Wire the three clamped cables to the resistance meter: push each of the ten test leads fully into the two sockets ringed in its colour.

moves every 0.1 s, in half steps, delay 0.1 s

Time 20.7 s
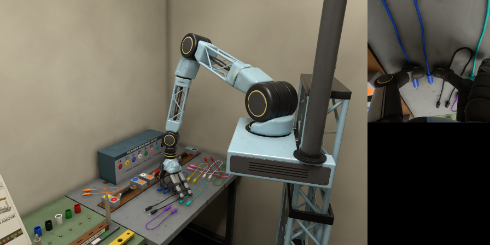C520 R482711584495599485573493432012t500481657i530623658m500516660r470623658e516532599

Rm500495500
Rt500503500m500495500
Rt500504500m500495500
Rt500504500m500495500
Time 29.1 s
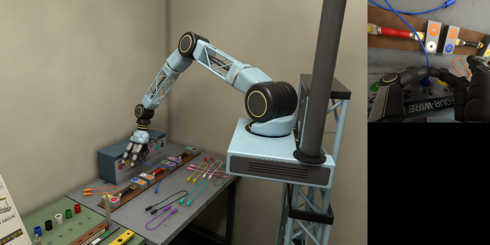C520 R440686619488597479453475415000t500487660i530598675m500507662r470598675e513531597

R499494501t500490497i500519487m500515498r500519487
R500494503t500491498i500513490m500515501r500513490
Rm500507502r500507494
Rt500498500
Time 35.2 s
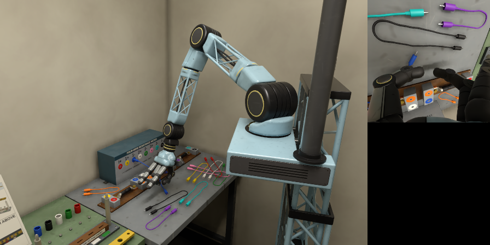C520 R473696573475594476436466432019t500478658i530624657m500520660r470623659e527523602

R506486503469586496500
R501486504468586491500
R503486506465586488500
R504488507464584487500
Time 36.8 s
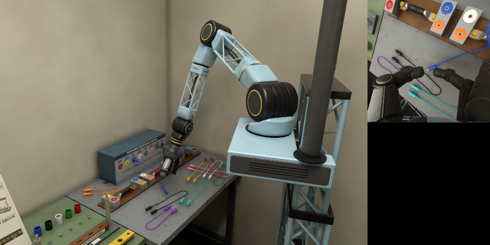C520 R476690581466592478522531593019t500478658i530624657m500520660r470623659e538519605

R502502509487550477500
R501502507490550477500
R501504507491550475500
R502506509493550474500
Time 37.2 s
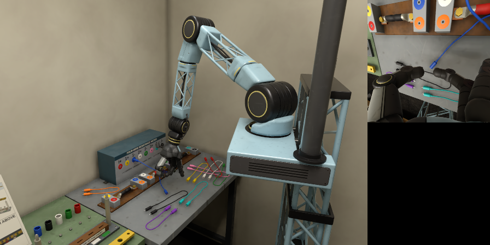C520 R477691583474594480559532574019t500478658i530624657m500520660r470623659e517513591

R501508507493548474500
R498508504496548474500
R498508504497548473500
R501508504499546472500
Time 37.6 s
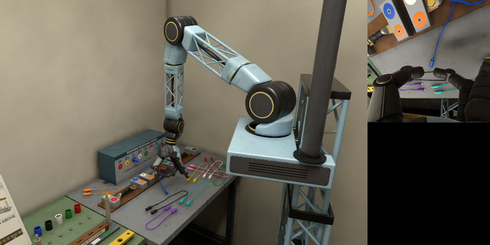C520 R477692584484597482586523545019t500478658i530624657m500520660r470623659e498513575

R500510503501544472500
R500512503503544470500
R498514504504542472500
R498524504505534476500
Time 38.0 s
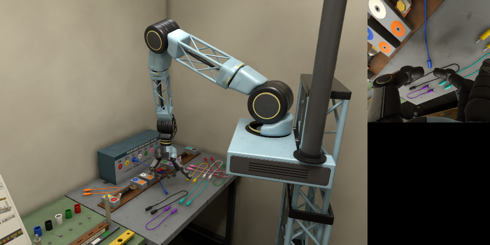C520 R477694585498599484599504514019t500478658i530624657m500520660r470623659e480518556

R499530501505522482500
R501522501503510492500
R500508500501504499500
hold
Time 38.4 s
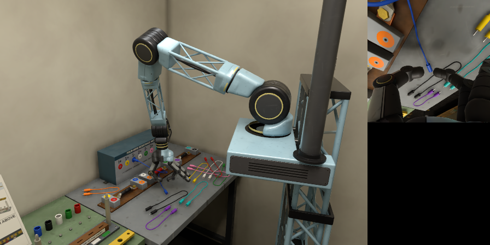C520 R477699585506599486600494500019t500478658i530624657m500520660r470623659e470527544

hold
hold
hold
R501502499500496500500
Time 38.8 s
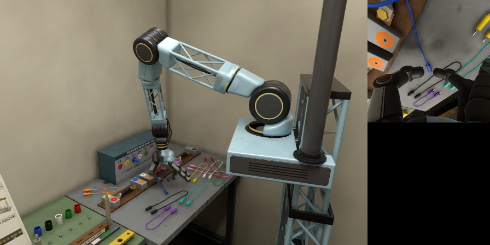C520 R477699585506599486600494500019t500478658i530624657m500520660r470623659e470527544

R499516496499478499500
R498532491499458499500
R496542490499450499500
R496542493500454500500
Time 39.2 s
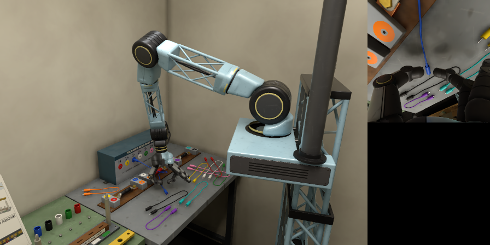C520 R477703584509599487599493515019t500478658i530624657m500520660r470623659e469530544

R499538496500472500500
R499532499500490500500t500502500m500498500r500502498
R500520500t500505500m500495500
Rm500495500
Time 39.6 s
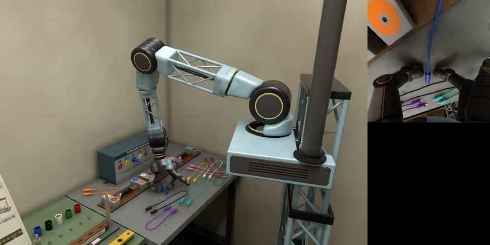C520 R476711583512599489593493537018t500478658i530624657m500519660r470623659e467537546

Rt500504500m500495500
Rt500504500m500495500
Rm500495500
Rt500504500m500495500
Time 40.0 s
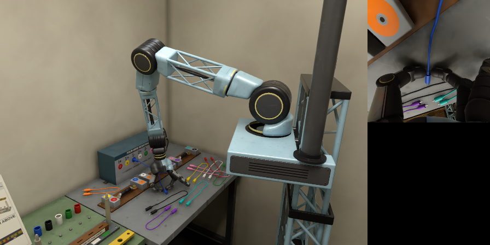C520 R476712583512599489593493536007t500483658i530624657m500513660r470622659e467537546

Rt500504500m500495500
Rt500504500m500496500
Rt500500499m500499499
R500498500t500503498i500499501m500494497r500501499
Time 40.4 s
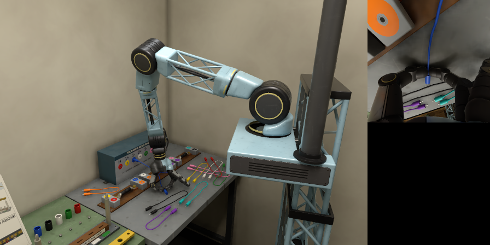C520 R476712583512599489593493536000t500486659i530624657m500510661r470622659e467537546

R500490500i500498502m500493496r500500499
R500478500i500497502r500499500
R500464500t500504498i500497502
R500458500i500498502m500494497r500502498
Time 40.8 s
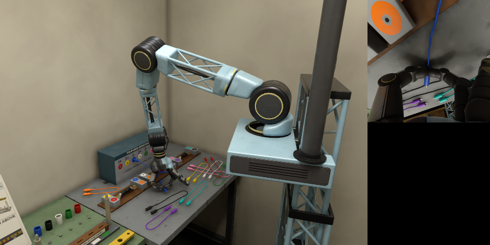C520 R476708583512599489593493536000t500486658i530621660m500508660r470617663e467535545

R500470500i500495504m500493496r500503498
Rt500505497i500492506r500502499
Ri500494504m500492495r500501499
Rt500506497i500494504m500491495r500498501
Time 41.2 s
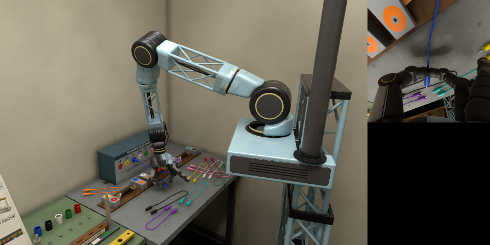C520 R477704583512599489593493536000t500487658i530615664m500508660r470618663e468530543

Ri500493505m500490494r500498501
hold
R500496500t500507496i500493504m500488493r500502499
R496472501500498500500
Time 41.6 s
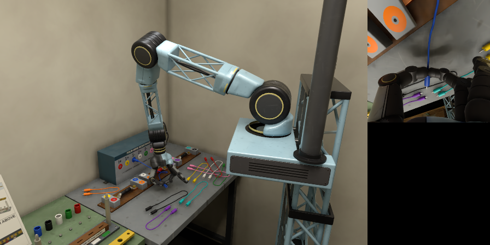C520 R476704583512599489593493536000t500487658i530608669m500508660r470610669e468530543

R490442504t500508495i500496502m500487492r500502498
R467418508500492500500t500509495i500496502m500486492r500499500
R447414513500486503500i500496502m500486491r500497502
R433428515508484506500t500510494m500485490r500494504e500454441
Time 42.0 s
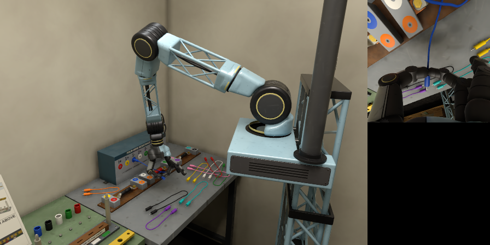C520 R472691585512599490591493540000t500487658i530603672m500507660r470611668e469523538

R433452515521486511500i500500501m500484490
R446474509532488514500t500511493i500502499m500483489r500498501e501466448
R464488505537492517500i500503499e513462472
R480494502537494517500t500512493i500503498m500482488
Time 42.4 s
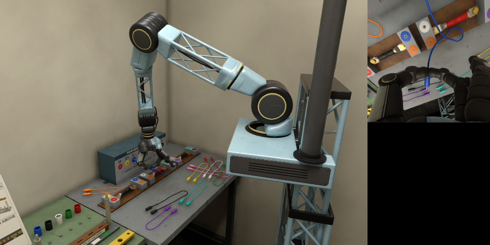C520 R460682587505600503588494547000t500487658i530602673m500507660r470606671e470514527

R490496501532498514500i500503498m500481488r500500499
R492498500526498511500t500512492m500480487r500499500
R492500500524498511500t500513492m500479486e547476587
R487498501526498511500e540490583
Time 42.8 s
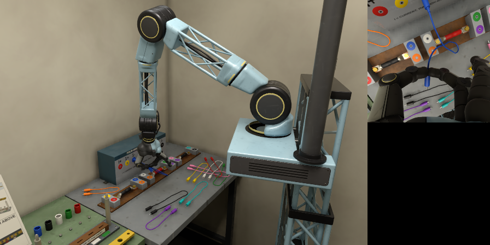C520 R456681588494596528587492548000t500487658i530605671m500507661r470606670e476506534

R483498499532498514500t500514491m500478485r500499501e523506558
R482498500537498517500e495524518
R479500500543498523500t500515490i500499501m500477483r500498501e460544471
R476502500547498525500e437564439
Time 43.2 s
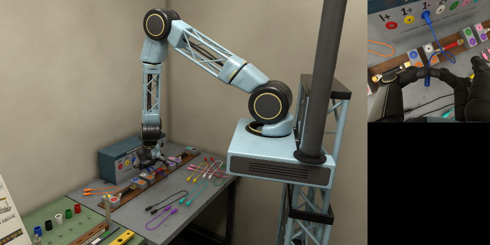C520 R453680589483585550588490547000t500487658i530606670m500507661r470606671e480507544

R476504500553498525500t500516489i500498501m500475482r500498501e428584433
R479504503553498525500e430602434
R477504505553498525500t500517489i500497501m500474481r500498501e433614434
R476504506554498524500
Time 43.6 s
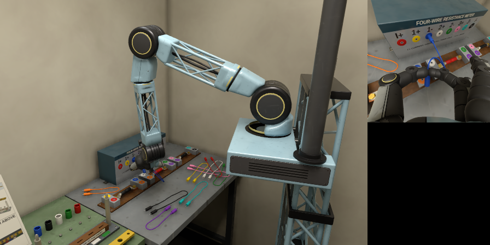C520 R447680590470558575589490544000t500488658i530604672m500507661r470604672e467522532

R474504504554498524500t500518488i500498501m500473479r500498501
R474504507554498524500
R471506513554498524500t500518487i500498501m500471478r500498501
R469512517551498524500
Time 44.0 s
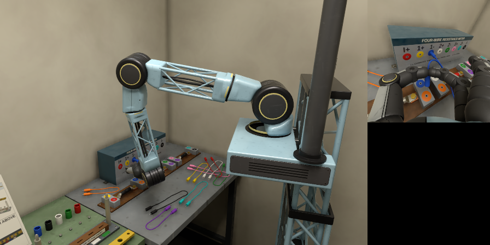C520 R441680592462522590590489541000t500488658i530601673m500508661r470602673e456547520

R475522520537498517500t500519487i500498501m500470477r500497501
R483532526
R490526522506500503500t500520485i500498502m500469475r500498501
R497514511
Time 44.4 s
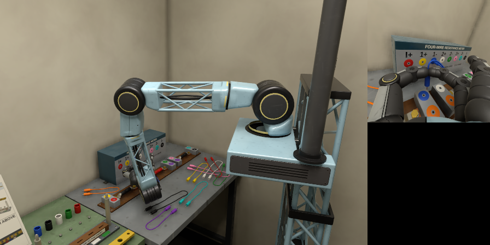C520 R437684596460499592591489539000t500488659i530600674m500507661r470599674e454571515

Rt500519486i500497502m500470476r500498502
R500500500t500516489i500495502m500474481r500494503
Rt500513492i500495502m500479486r500492504
Rt500511493i500496502m500482488r500494502
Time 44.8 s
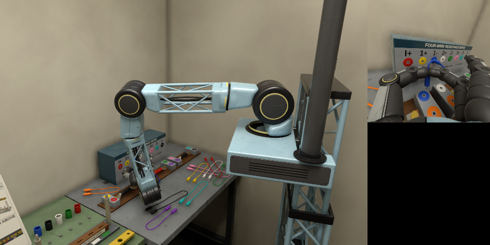C520 R436685597460498592591490539000t500488659i530596676m500507661r470595676e454573516

Rr500499501
Ri500499500r500501499
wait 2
R497508494i500501499r500502499
R495516491
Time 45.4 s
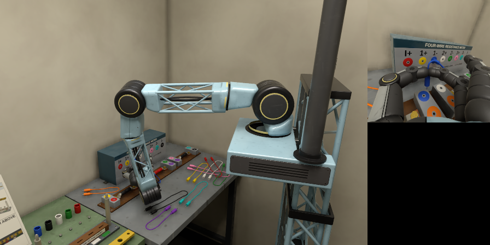C520 R436685597460498592591490539000t500488659i530593677m500507661r470593677e454573516

R496520493
R499516499500498500500
R500512500
R500508500
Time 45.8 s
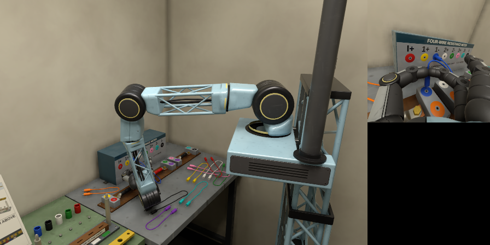C520 R435689596460498592591490540000t500488659i530594676m500507661r470594676e454576515

R500508500
R501508499
R506506497
R510504493
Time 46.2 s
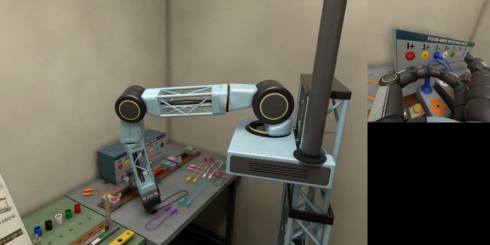C520 R436690595460498592591490540000t500488659i530594676m500507661r470594676e454578515

R513504491
R513504488t500514491i500501500m500479485
R510504491t500516489m500476482
Rt500518487m500473479
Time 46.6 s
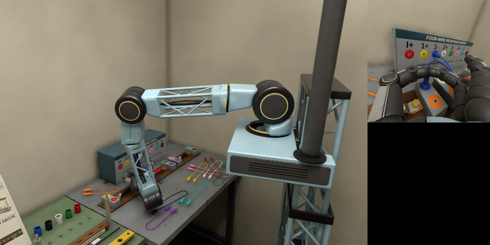C520 R438691594460498592591490540000t500487659i530594676m500507661r470594676e454579515

Rt500520485m500470476
Rt500522483m500468473
Rt500523483m500467472
hold
Rm500466472
hold
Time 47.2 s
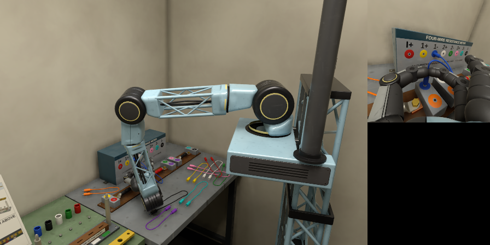C520 R438691594460498592591490540000t500488659i530595676m500507661r470594676e454579514

R503502497
R502508496
R502514496
R502516496t500524482m500466471
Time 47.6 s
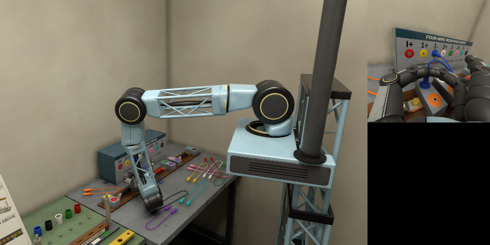C520 R438691594460498592591490540000t500487660i530595676m500507662r470594676e454580514

R502520496
R502522496
R502522496
R504522496
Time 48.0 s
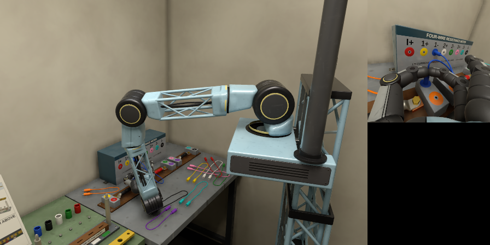C520 R438693594460497592591490540000t500488660i530595676m500507662r470594676e454582515

hold
Rt500524481m500465470
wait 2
R504510496
R504502496r500501500
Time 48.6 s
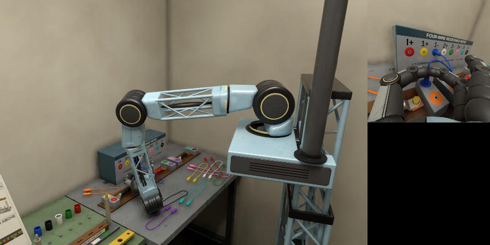C520 R438693594460497591591490540000t500488660i530595676m500507662r470594676e454582515

R504500496t500516487i500508496m500475479r500508496
Rt500502494i500520489m500495492r500517491
Rt500491498i500520488m500511497r500523487
R502500496t500489499i500516489m500514498r500518489
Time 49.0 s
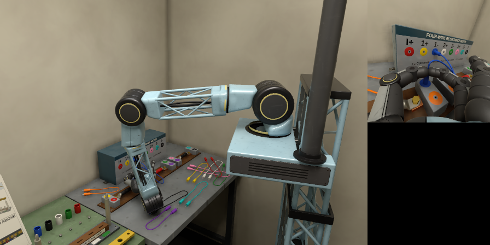C520 R438693594460498592591490540000t500487659i530607670m500507661r470605671e454581515

Rt500489500i500514489m500516501r500515489
Rt500494499m500507501
Rt500499499
Rm500499500
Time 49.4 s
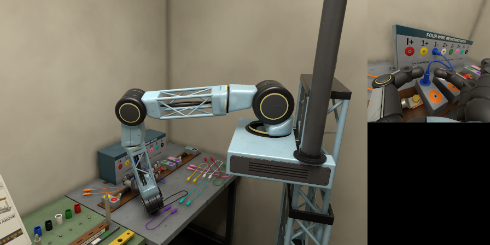C520 R438693593460498592591490540022t500477658i530623658m500521660r470623658e454581514

Rr500501499
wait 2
R511496474
R525490450499500499500
R548476454488500495500e495452483
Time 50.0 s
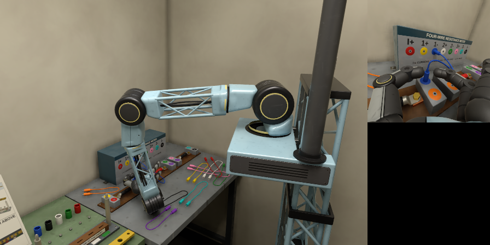C520 R439692591460498592591490540020t500478658i530624657m500521660r470624657e454580514

R563466478475500490500
R565466500463500485500e502386511
R559472514456500481500e511370530
R551476521451502482500
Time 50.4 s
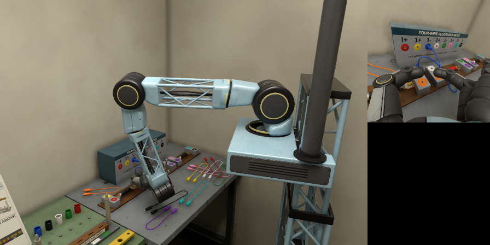C520 R452687586459520589590491543020t500478658i530624657m500521660r470624657e453565513

R550478525451504485500
R547482525448504487500
R543484523445506487500
R541488525444510489500
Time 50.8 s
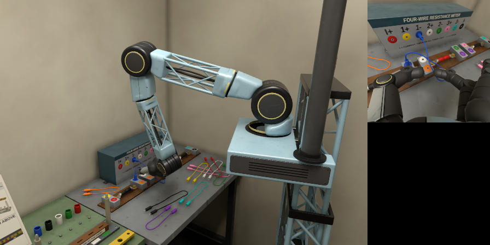C520 R462683590464554577590497544020t500478658i530624657m500521660r470624657e460537528

R541490528444512492500
R538492525447512492500
R538492525448512490500
R536494524449514492500
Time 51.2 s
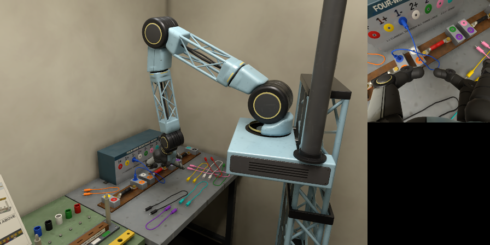C520 R470682594474580554593506535020t500478658i530624657m500521660r470624657e478514549

R538496527447518492500
R541498530444520489500
R542498532445524487500
R545500532447526486500
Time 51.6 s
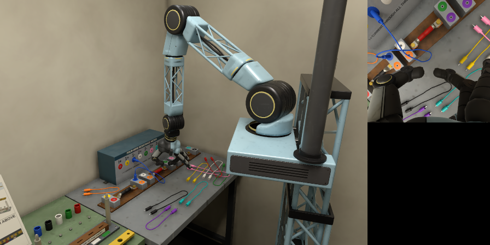C520 R479682599485596524598510519020t500478658i530624657m500521660r470624657e499502568

R551504535448530485500
R559510541449536482500
R570520545460542482500e531544558
R583534547478548488500e533544557
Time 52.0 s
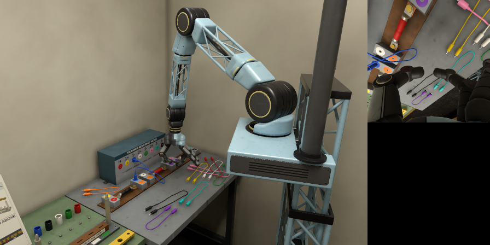C520 R489683604497600494600503497020t500478658i530624657m500521660r470625657e510504580

R590544546492548491500e531546553
R579550539499540493500e530546548
R555554528502526496500e521546541
R529552514501514499500e508544530
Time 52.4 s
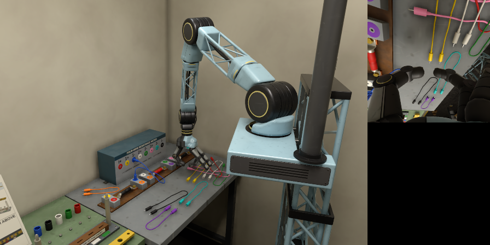C520 R506691613500599484593494465020t500478658i530624657m500521660r470625657e517513591

R511538503e499532517
Re497516506
R499502501501500499500
hold
